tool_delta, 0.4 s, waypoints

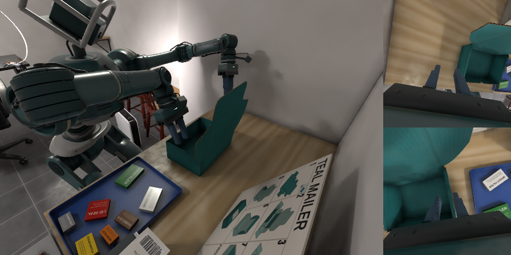R -31 381 494, 32 92 -23, -60 0 -80, 30. L 172 327 772, 7 94 -32, -61 -22 -76, 34. Base. Camera 512, 1 56 83, 100 -1 0

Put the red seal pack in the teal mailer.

R499500499500500500500 L499500499500500500500 B479515500
